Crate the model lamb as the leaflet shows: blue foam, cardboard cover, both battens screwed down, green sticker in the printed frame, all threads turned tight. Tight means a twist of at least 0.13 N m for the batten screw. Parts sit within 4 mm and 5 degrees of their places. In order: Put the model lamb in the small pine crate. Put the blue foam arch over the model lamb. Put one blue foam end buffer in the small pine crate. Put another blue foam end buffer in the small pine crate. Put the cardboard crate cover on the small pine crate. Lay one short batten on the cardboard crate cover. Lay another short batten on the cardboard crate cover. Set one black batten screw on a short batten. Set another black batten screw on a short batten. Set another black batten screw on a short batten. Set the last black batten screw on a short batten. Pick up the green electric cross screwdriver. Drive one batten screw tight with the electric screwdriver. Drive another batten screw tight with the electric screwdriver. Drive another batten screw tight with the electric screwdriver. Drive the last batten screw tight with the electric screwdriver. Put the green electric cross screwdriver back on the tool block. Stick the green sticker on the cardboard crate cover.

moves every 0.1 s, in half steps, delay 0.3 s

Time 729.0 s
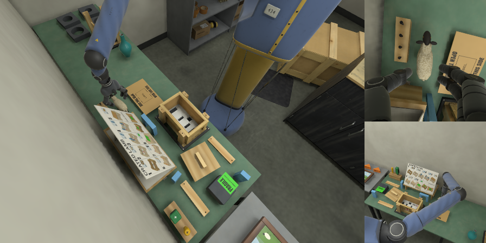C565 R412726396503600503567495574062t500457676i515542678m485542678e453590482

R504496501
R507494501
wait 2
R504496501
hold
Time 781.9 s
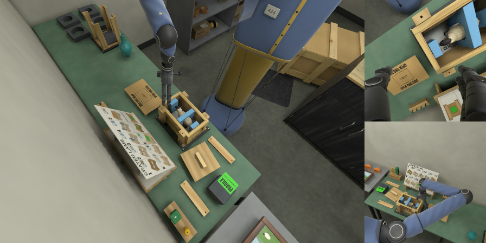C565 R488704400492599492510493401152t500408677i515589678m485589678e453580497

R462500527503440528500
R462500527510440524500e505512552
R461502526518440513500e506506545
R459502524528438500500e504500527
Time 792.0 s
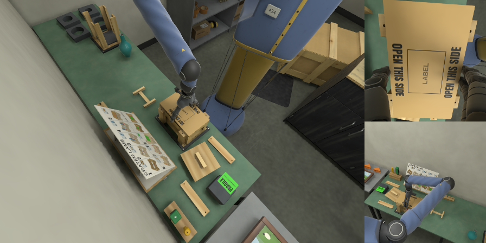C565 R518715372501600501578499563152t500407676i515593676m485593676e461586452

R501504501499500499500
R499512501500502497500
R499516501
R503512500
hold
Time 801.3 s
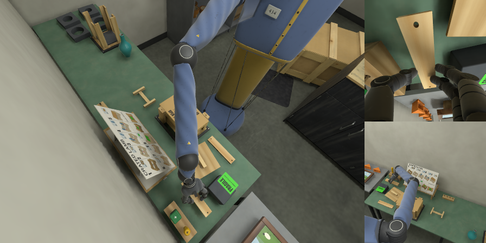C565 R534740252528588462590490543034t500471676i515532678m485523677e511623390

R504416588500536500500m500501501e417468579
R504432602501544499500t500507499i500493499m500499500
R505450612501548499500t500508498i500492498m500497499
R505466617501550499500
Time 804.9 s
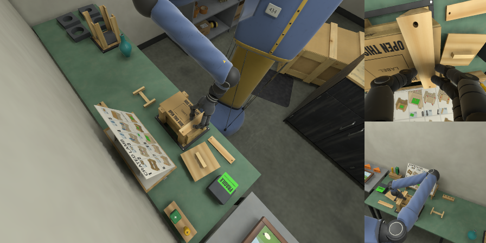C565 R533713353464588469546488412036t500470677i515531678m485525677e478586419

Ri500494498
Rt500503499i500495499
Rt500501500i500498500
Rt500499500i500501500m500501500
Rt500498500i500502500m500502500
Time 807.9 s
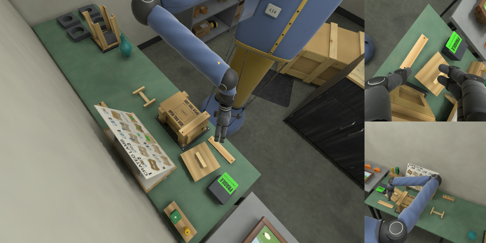C565 R570711332511592462463468413061t500457677i515541678m485541678e474598424

R531594486501514479500e510590513
R518590493500508489500e511578511
R510576498500504494500e510562510
R507560501e506544508
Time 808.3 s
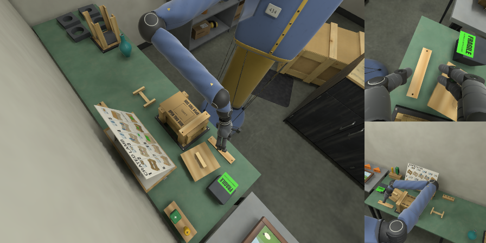C565 R581730325528590465441487420061t500457677i515541678m485541678e478617422

R503534503e501524507
R501512501497502500500e500510506
hold
hold
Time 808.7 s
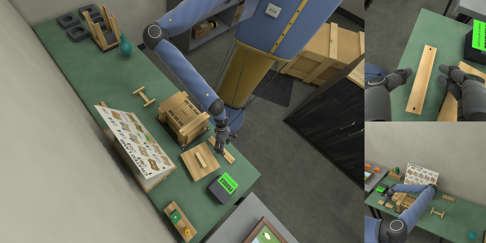C565 R583744325531589465439490421061t500457677i515541678m485541678e480629423

R504520501
R506542500500502500500
R507550501
R506542500e510526498
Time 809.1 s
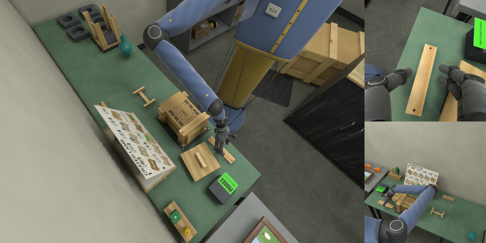C565 R583745324531588464439489422061t500457677i515541678m485541678e480630423

R504524501
hold
Rt500499500
hold
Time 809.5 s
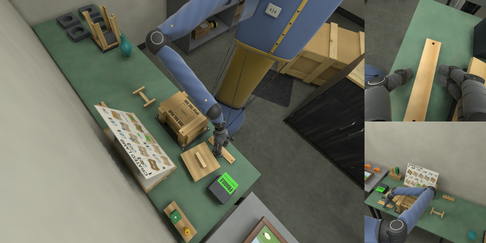C565 R583755324530588464438490422061t500458677i515541678m485541678e482636423

Rt500504500i500496500m500496500
Rt500512500i500488500m500488500
Ri500488500
Rt500502500i500498500m500498500
Rt500508498i500494499m500493499
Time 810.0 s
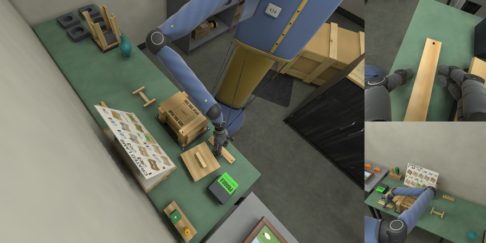C565 R583755324531588464438490422060t500458676i515541678m485541678e483637423

Rt500514496i500489497m500488497
Rt500520494i500484496m500484496
Rt500517495
R501496501t500516495
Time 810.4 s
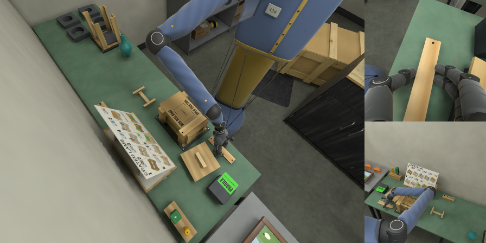C565 R583755324530588464438490422042t500467676i515532678m485532678e483637423

R503484500t500510498i500491498m500489498
R503468500t500508498i500492498m500491498
R503462500i500494499
R503464500t500502499i500503501m500494498
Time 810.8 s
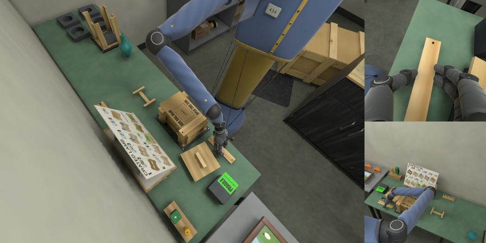C565 R583755325530588464438490422037t500471676i515529678m485531678e482637423

R503476500e497484497
Rm500494499
Rm500493498
Rt500506499i500499500m500492499
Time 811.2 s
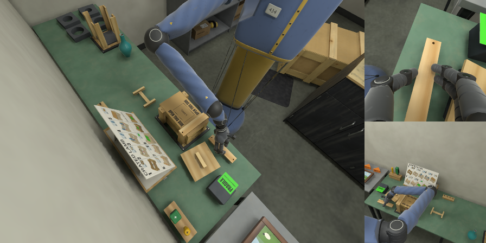C565 R583748324530588464438490422035t500471676i515524677m485532678e481634424

R501494501t500508498i500498499m500490498
R501476501
R503452500t500508498i500497499m500489497
R503422500t500507498i500499500m500490497e487456499
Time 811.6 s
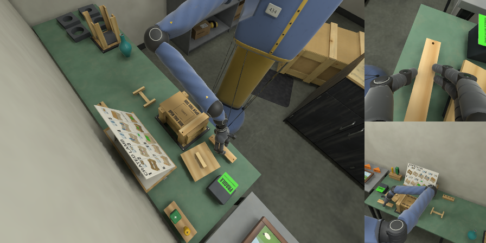C565 R583748324530588464438490422036t500470676i515525677m485532678e481632423

R503404500t500506499m500491498e486444497
R501388499i500501501e484434499
R499382501500496500500t500505499m500492498e483430503
R492380506500484500500i500501501e479422510
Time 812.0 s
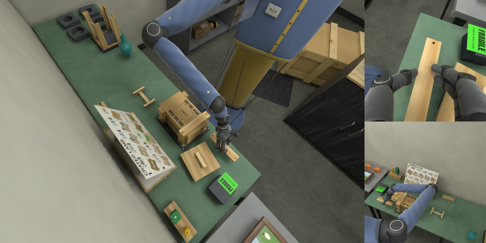C565 R583736324530588464438489422034t500471676i515523676m485532678e479627424

R486382511501472499500t500504499i500502501m500493499e478422517
R478392517501460499500t500503499m500494499e475430529
R472410523501450499500i500502500e479436527
R468430524501446499500t500502500e483444523
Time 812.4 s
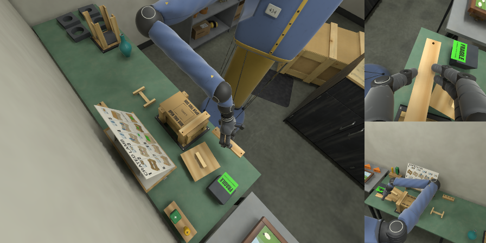C565 R582712326533588465444489418035t500471676i515524677m485532678e475612424

R468448524499444499500e486454517
R468458524497444500500t500503499
R468466524494444500500
R469476526493444501500
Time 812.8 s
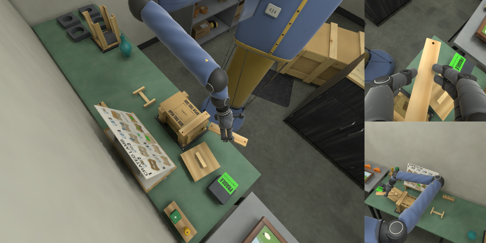C565 R576695331543588479476489404036t500470677i515526677m485532679e471598430

R469478526490444504500e499458501
R472480526485444507500t500505499i500499500m500493498e500456503
R473484527482444510500e497458506
R472486529477446514500t500506499e501456507
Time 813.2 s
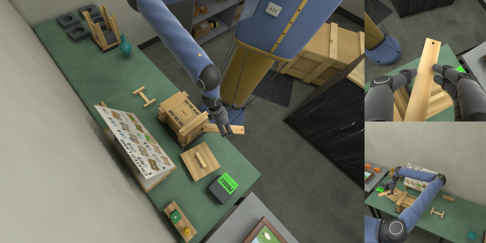C565 R568689336548587493516483403037t500469677i515526677m485531679e469590433

R471490527476446519500e500458508
R472492529476448521500t500505499e502454510
R473492527475448526500t500504499m500494499
R472494529476450530500i500501500
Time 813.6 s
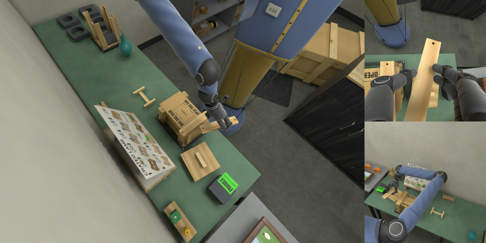C565 R561686342543590497554472421036t500470677i515525677m485531678e469580434

R473494530476452533500t500503499m500495499
R475494529479452536500
R475496529483454537500e514456491
R475496529488456541500e521452481
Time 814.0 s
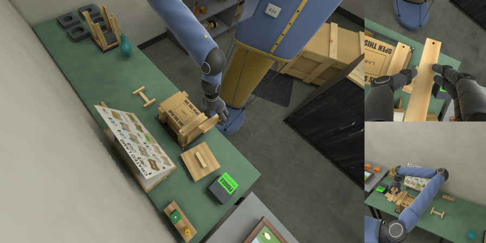C565 R555686347529595494581472449036t500470677i515525677m485532679e469571437

R476496530492458542500t500504499m500493498e527454473
R478496528499458541500e534456463
R476496527506458540500t500505499i500499500e542456454
R475498526516460535500
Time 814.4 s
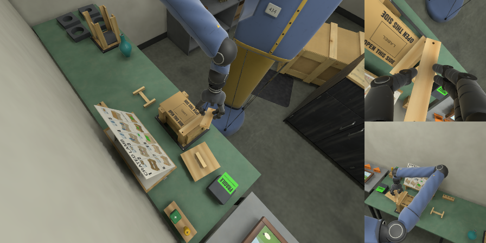C565 R548685353507599486598491483037t500470677i515526677m485532679e472561436

R473496524526460531500
R473496524534458528500e557464439
R473498524538456524500t500504499m500494499e577442433
R475496526540454519500e576446440
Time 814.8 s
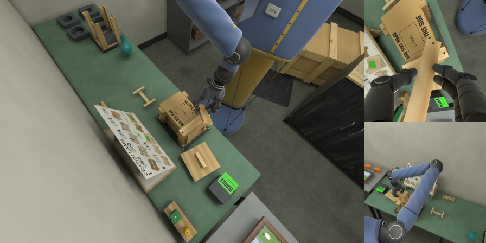C565 R541685359481598489596520519036t500470677i515525677m485531678e480552427

R473494524541454515500i500501500e559470451
R473498527543452511500t500503499m500494499e546484459
R472498526541452507500e558464461
R471498527537450503500e555462470
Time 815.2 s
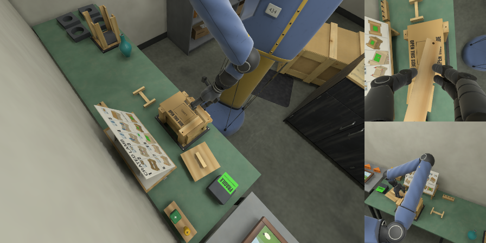C565 R534685365467594506579525556036t500470677i515525677m485532678e494541415

R473496527534448500500e532476484
R475496529530446498500t500504499e510490498
R472498529525446497500t500505499i500499500m500494498e497492509
R471498530520448497500e479496521
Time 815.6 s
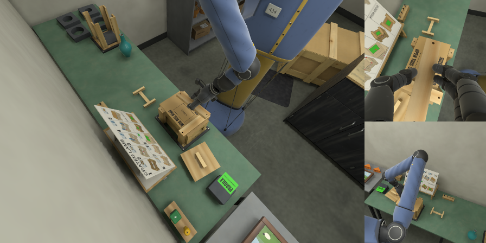C565 R527686371458589518552507585037t500469677i515526677m485531679e505534408

R471496530516448496500e461504534
R472498531510446496500e457502544
R471500530506446497500e459494550
R472504531503446500500
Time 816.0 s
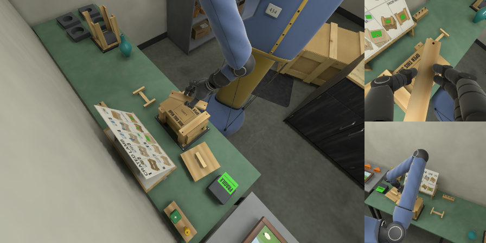C565 R520686377454587515514490599036t500470677i515525677m485531678e505531410

R473508530500446500500e430524568
R473512530500448500500e406548587
R471520533500448500500
R468532533499448501500t500503499i500501500m500494499
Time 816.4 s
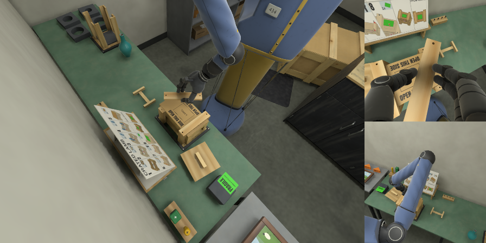C565 R513687382452587500474486596036t500470677i515525677m485532678e497530420

R472546531497448500500
R480562526499456499500
R485574519499468499500t500504499
R493568510500482500500t500505499i500499500m500493499e451584550
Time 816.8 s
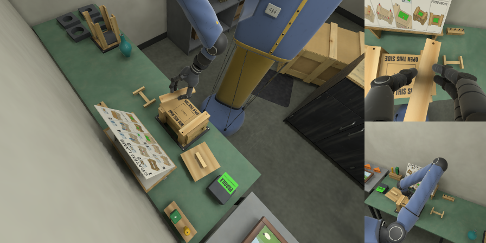C565 R506693388455587481440486579036t500470677i515525677m485532678e479539438

R499552504e461578537
R504526501e473554527
R506508503t500504499m500494499e485526521
R504498501i500501501e490510518
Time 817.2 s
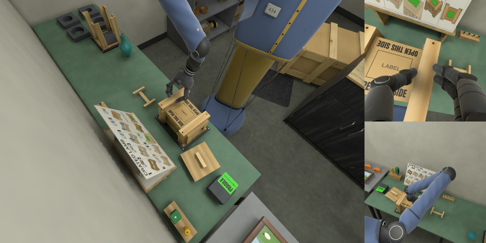C565 R503707391460588473425486565036t500470677i515526677m485531678e467555452

Rm500495499e493506516
Rt500503499i500501500
hold
R503498500
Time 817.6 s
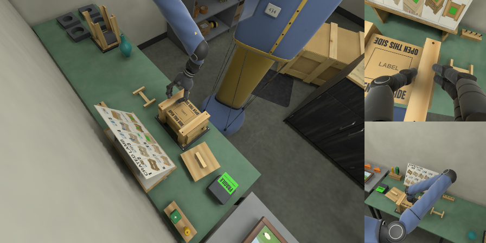C565 R503709391460588472425487565036t500470677i515526678m485532679e464562454

R503506497497498500500t500503499
R500514494496496499500e476540541
R497516497t500504499m500494498e475552543
R499512501i500499500e480542534
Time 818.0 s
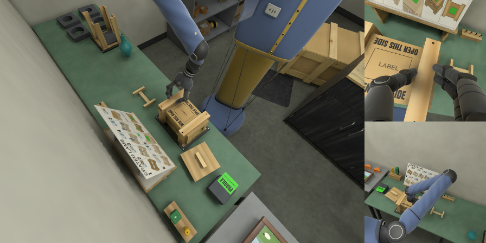C565 R502710391461588472425487565037t500469677i515526677m485532679e464562454

R504506501t500505499e487524524
R507500499m500494499
Rm500493499
hold
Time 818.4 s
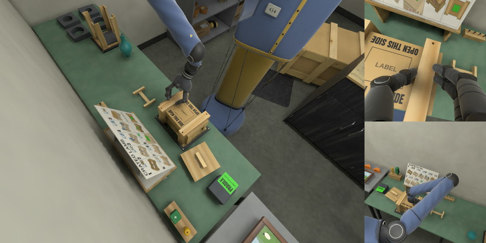C565 R501713390462587470424488564036t500470677i515526677m485531678e461569459

Rt500503499m500494499
Rt500501500m500498500
Rt500499500i500501500m500501500
Rt500498500i500502500m500502500
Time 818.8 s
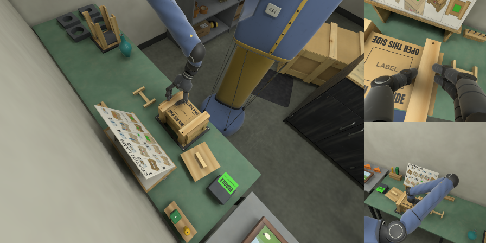C565 R502713390462587470424488564035t500471677i515525677m485532679e460570459

Rt500496500i500504500m500503500
Rt500495500i500505500m500504500
Rt500488500i500511500m500508499
Rt500487500i500510500m500505499
Rt500488500m500502499
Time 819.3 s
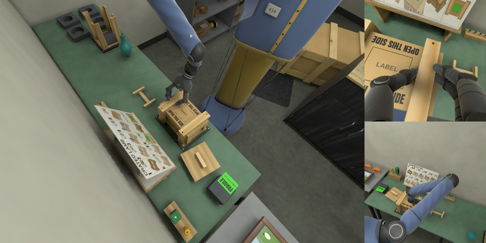C565 R502714390462587470424489564039t500469676i515527677m485534679e460570459

Rt500491501i500504501
hold
hold
R503480500t500505501i500492500m500493500e490508527
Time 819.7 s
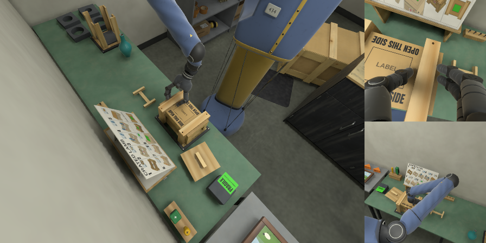C565 R502713390462587470424489564057t500459676i515537677m485540678e460570459

R503456500t500511501i500488500m500488501e483516548
R494428500499504499500t500512500i500488500m500488500e478518574
R480416500499510496500t500513500i500488500m500488500e481498582
R442438496493524490500t500511500i500494500m500494500e480496606
